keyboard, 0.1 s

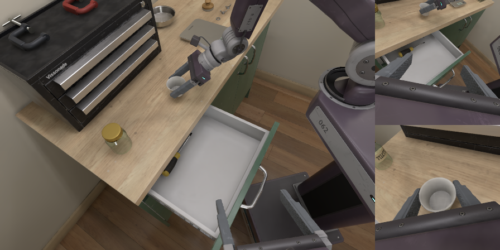R -87 556 516, -78 62 -9, -11 0 99, 69. L 95 403 75, -8 62 78, 99 -3 13, 110. Camera 1517, -5 85 53, 100 6 0

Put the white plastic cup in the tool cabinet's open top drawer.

R> d5 r14 s15 q1 x2
